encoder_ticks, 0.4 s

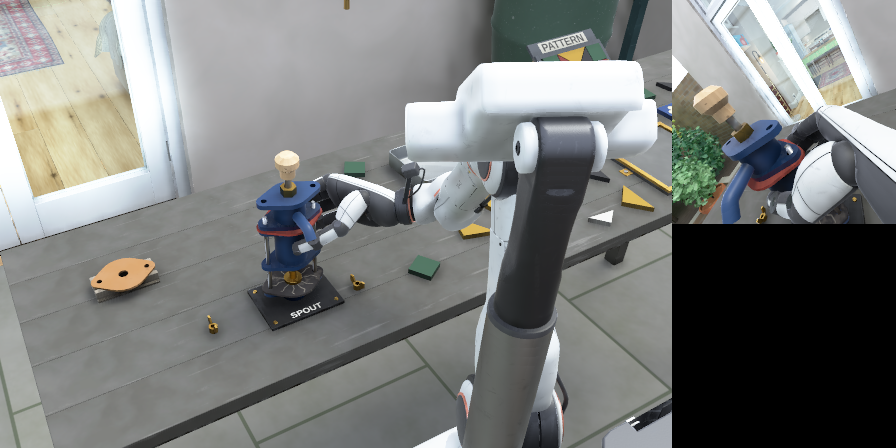R joints 26 13 127 66 84 -86, 565 72 156, 0 94 -34, 100 2 4, 50, tips 17 29 176, 29 100 178, 5 102 178, -18 100 173, -39 98 155. Torso joints 405. Base. Camera -330 465 944, 69 -37 -62, -48 -88 0
2341,2194,3491,2794,3004,1066,50,17,29,176,29,100,178,5,102,178,-18,100,173,-39,98,155,405,0,0,2048

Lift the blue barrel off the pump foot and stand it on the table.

2341,2128,3469,2762,3010,1156,35,25,71,164,29,78,172,6,89,174,-17,93,172,-39,98,155,406,0,0,2048
